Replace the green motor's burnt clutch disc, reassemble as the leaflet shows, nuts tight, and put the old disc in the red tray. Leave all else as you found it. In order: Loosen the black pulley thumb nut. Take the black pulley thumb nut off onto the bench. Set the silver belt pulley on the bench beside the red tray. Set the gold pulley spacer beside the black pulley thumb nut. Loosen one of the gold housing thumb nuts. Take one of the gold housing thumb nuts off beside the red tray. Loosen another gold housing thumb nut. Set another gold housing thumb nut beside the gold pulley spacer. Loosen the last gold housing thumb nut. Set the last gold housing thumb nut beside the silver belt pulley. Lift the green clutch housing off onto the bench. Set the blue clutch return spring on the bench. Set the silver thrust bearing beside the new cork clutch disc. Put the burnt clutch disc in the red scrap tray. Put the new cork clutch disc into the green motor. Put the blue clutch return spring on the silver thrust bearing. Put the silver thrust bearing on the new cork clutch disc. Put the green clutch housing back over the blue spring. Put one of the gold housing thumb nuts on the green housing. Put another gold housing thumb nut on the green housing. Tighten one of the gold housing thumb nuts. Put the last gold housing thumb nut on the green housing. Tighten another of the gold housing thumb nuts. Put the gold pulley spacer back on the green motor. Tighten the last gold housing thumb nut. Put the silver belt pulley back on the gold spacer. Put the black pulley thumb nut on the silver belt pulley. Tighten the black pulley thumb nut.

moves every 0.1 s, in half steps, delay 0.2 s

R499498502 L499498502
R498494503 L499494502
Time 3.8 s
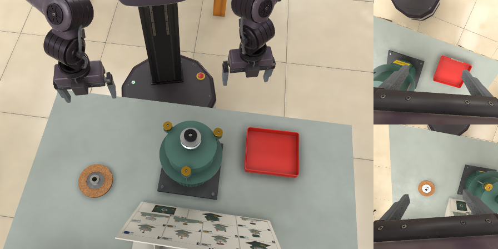C565 R435708367500600500600500509110e384634423 L541726390500600500600500509110e586648449

R498486503e505488496 L498484503e498486496
R499472502e503472495 L498472503e498470496
R501458503e505460496 L499460502e498460496
R500450504e506456497 L501450503e496456495
R498448503e506456497 L501446503e496456495
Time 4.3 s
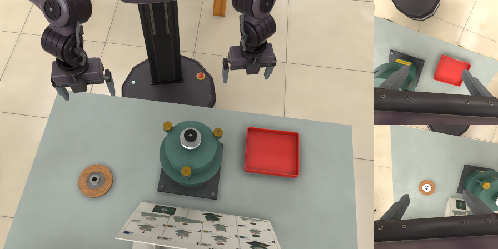C565 R435702367500600500600500509110e385628423 L541720390500600500600500509110e585643449

R499450502e506456497 L498450503e496456495
R499456502e506458497 L498456503e496458495
R499458502e505460496 L499458502e496458495
R499460502e505462496 L499460502e497458494
R498460503e505460496 L499458502e496460495
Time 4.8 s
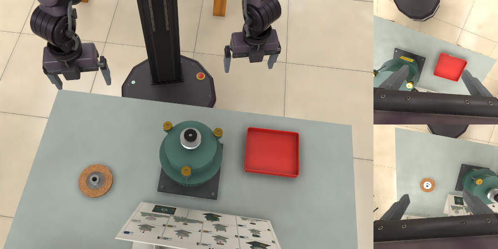C565 R435687367500600500600500509110e385616423 L541706390500600500600500509110e585631449

R498462503e505462496 L498460503e497460494
R498460503e505462496 L498460503e497460494
R498458503e505462496 L499460502e496460495
R499462502e505462496 L499462502e499462495
R501472503e502466492 L498472503e500464493
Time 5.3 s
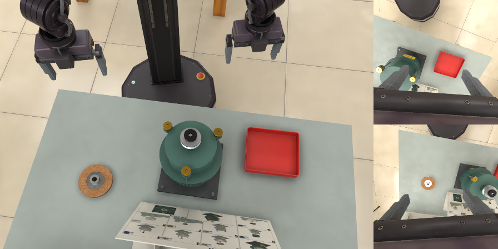C565 R435678368500600500600500509110e385605423 L541696390500600500600500509110e585619449

R500486504e502482492 L500486504
Re505496496
L499498502
hold
hold
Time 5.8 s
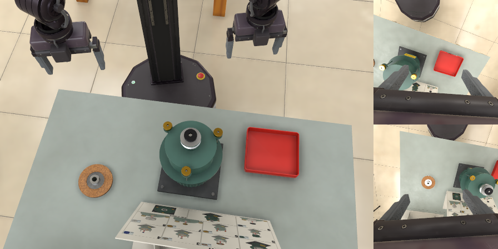C565 R435674367500600500600500509110e384600423 L541693390500600500600500509110e586615449

R498498503
B503504497
B509512491
B516522483
B524532476
R512500495 B530540470
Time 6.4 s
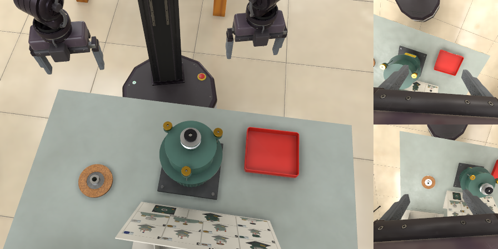C565 R435674367500600500600500508110e388601422 L541692388500600500600500507110e589615442

B534546466
B537549463
B538549463
B536547464
B532542467
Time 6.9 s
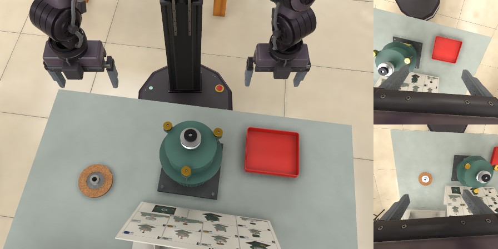C565 R447674353500600500600500494110e405600416 L555693359500600500600500494110e607615409

B528536471
B521528478
B514519486
B506509493
hold
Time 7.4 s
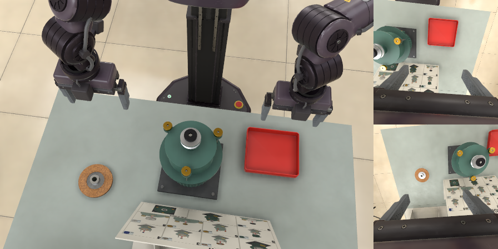C565 R451674344500600501599500484110e416600411 L560693339500600501599500484110e617615384

hold
hold
hold
hold
hold
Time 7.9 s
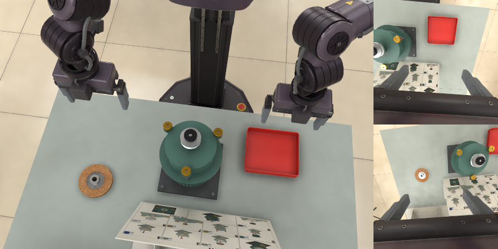C565 R450674345500600500599500484110e416600410 L559692340500600500599500483110e617615384

hold
hold
hold
R524518507500494500460e514500488 L510516499500514500469e498498499
R554540506500488500460e520504477 L525534494500528500500e501496503
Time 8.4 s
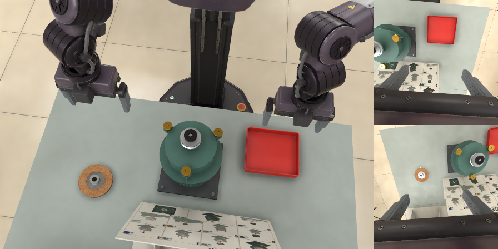C565 R451674344500600500599500484110e416600410 L560692339500600500599500484110e618615384

R575554507500484500460e523514465 L531542490500534500500e505504503
R582558506500482500500e526518460 L531542490500534500500
R584560510498480499460e533520456 L531542490498534499500
R582558511498480499500e537522457 L529540494498534499500
R579560512498482499500e543526454 L526538495500534500500
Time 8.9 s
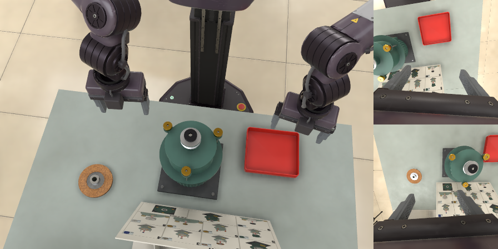C565 R468687345499600500600501497073e423603402 L566702336500600501591500458086e620617385

R579560512499482497500e548526454 L524532495500536500500
R580560510501480498500 L514520496497558501500e504512498
R580558510500482500500 L503506502498584499500
R571550509498484499500 L498498503500596500500
R553538508498486499500 L496496502500598500500
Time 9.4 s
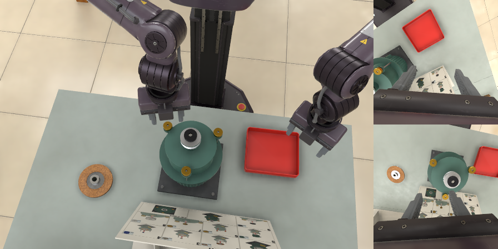C565 R491704347500600501599500515055e437610390 L573711334500600500562500422079e622620385

R526522506 L496496502500598500500e487486495
L495498504500596500500
R496498502 L495496504498596499500
L498498503498598499500
L501498503500598500500e499508495
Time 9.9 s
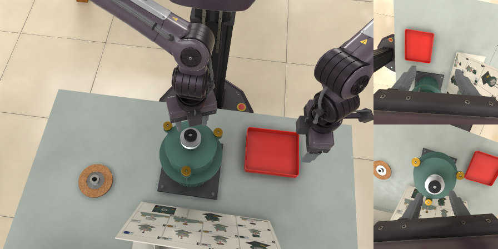C565 R501711348500600500597500523055e442613386 L572711334500600500465500406079e621617386

L501498503500596500500
L499498502500596500500
L498498503500598500500e494500494
L498498503500598500500
L498498503498590499500
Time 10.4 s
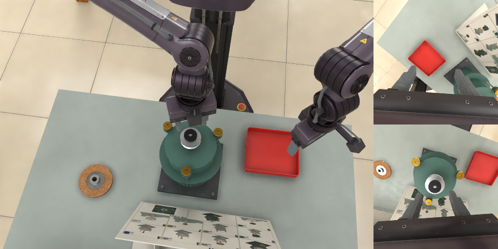C565 R501711348500600500597500523055e442613386 L572711334500600500407500463079e621618386

L498498503498556499500
hold
L499498502
hold
R498500503
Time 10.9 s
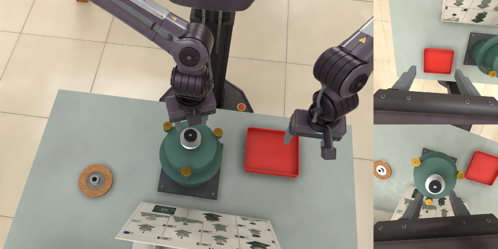C565 R501711348500600500597500523055e442613386 L572711334500600500401500515079e621617386

hold
R497498505 L497496505
R496498507 L496496507
hold
hold
hold
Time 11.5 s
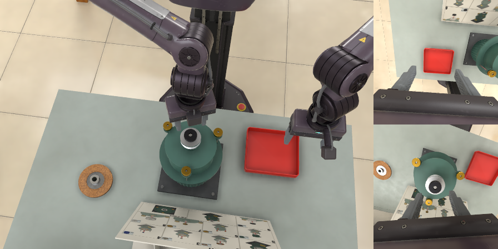C565 R501711348500600500597500523055e442613386 L572711335500600500401500515079e621617386

R497532498
R496566495e511534481
R497576498e512540479
R497566501501500498467e510538483
R498540503
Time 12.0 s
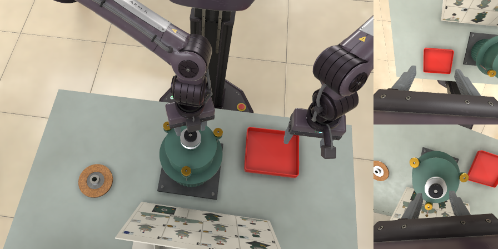C565 R500722347500600500597500523055e443619383 L572711335500600500401500515079e621617386

R498512503498500499500
hold
R500498504500492500500
R498498503500454500500
R498498503500412500500e520476505
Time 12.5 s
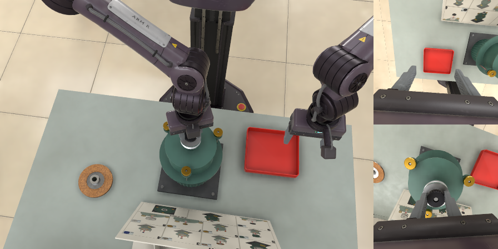C565 R501728347500600500597500525033e444622382 L572711335500600499401500515079e621617386

R498498503500392500500
R498498503498388499500
R498498503498390499500e527470509
R498498503500390500500e520482505
R500498504500390500500e507500500
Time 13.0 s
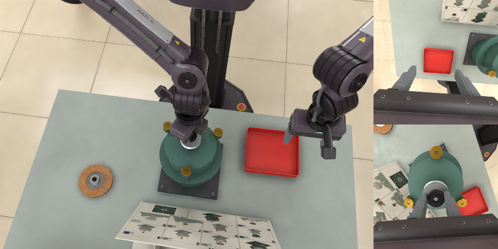C565 R500728347500600500536500593033e449614384 L572711335500600500401500515079e621617386

R500498504498390499500
R500498504498390499500e505500499
R499498506498392499500e498508496
R499498506498392499500e499506497
R499498506500390500500e499506497
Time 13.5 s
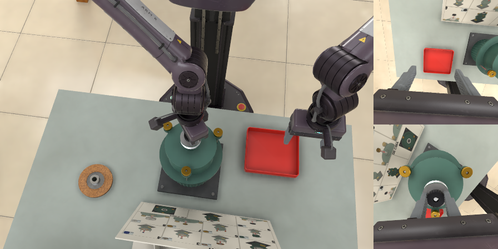C565 R500728347500600500437500578033e450613385 L572711334500600500401500515079e621617386

R499498506500390500500e498508496
R498498508501390498500
R498498508501390498500e504498500
R498498508500390500500e495508497
R496498507500392500500e496510495
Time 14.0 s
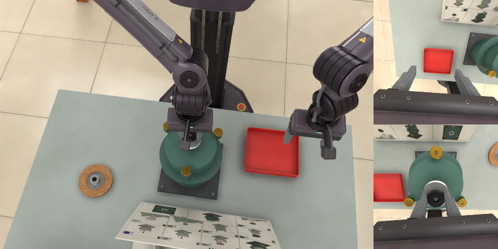C565 R501728347500600500401500484033e451613385 L572711335500600500401500515079e621617386

R496498507501392498500e503500499
R496498507501390498500e503500499
R496498507500390500500e499506497
R494498506500392500500e499506497
R494498506500392500500e501504498
